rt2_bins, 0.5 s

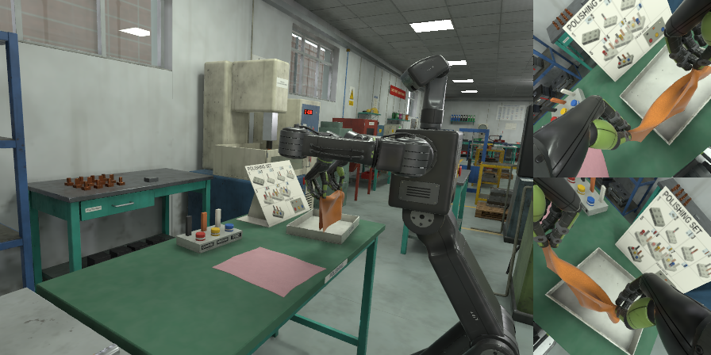R 387 -223 197, -30 -1 -96, 94 18 -29, 0, tips 16 44 122, 21 58 125, 4 57 124, -12 53 122, -27 55 109. L 388 -36 196, -29 -2 -96, -94 18 28, 0, tips 16 -38 126, 22 -51 126, 4 -53 126, -12 -47 122, -28 -49 109. Base. Camera -117 1206 472, 52 -84 -16, -85 -53 5

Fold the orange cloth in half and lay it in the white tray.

0 129 58 108 131 146 142 253 128 128 128 128 128 128 128 128 128 128 128 128 128 128 128 119 56 110 130 147 143 255 128 128 128 128 128 128 128 128 128 128 128 128 128 128 128 128 128 128
